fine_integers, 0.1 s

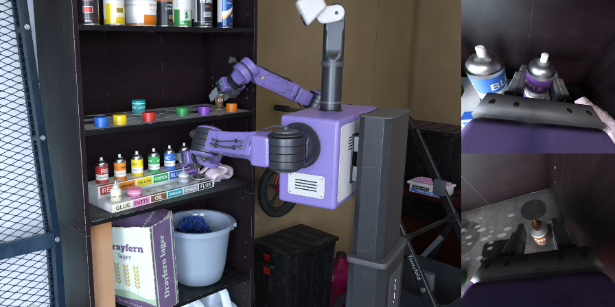R 610 -257 1202, 78 -33 -53, -39 -92 0, 52. L 717 -158 972, 91 -38 -17, -38 -92 0, 45. Base. Camera -499 1412 1422, 52 -83 -22, -85 -53 0
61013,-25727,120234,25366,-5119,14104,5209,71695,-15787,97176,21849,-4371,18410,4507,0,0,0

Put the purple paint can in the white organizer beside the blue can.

61026,-25728,120225,25367,-5118,14102,1209,71716,-15792,97154,21798,-4461,18364,5507,0,-1,0
